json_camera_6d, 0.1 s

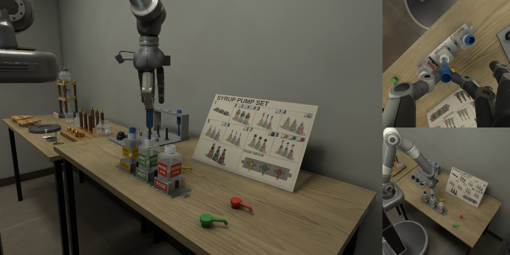R -134 -79 832, -3 96 28, -4 -28 96, 17, tips 0 -23 175, 30 95 176, 0 18 178, -30 95 176. Base. Camera 381, 3 -97 -23
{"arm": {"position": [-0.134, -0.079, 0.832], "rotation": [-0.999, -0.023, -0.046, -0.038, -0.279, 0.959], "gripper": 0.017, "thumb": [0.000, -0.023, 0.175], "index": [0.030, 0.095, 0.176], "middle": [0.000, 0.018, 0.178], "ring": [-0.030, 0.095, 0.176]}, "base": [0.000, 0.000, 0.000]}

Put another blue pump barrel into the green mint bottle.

{"arm": {"position": [-0.136, -0.050, 0.839], "rotation": [-0.999, -0.019, -0.046, -0.039, -0.281, 0.959], "gripper": 0.002, "thumb": [0.000, -0.007, 0.169], "index": [0.030, 0.096, 0.176], "middle": [0.000, -0.006, 0.167], "ring": [-0.030, 0.095, 0.176]}, "base": [0.000, 0.000, 0.000]}
